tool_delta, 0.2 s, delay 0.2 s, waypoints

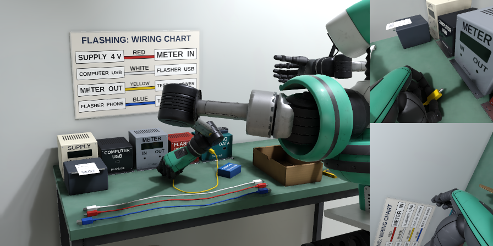R 305 150 1397, -95 -11 28, 22 39 90, 96, tips 15 -12 123, 21 106 124, 4 106 125, -13 107 122, -28 104 102. L -51 525 1347, -18 89 43, 93 1 37, 2, tips 20 -34 107, 19 -56 108, 6 -46 62, -10 -44 55, -22 -42 50. Base. Camera 527, 0 25 97, 100 0 0

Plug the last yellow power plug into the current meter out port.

R500499500500500500500 L499500502500500500498t500483490i503516488m500501500r500500500l500500501 B500500500
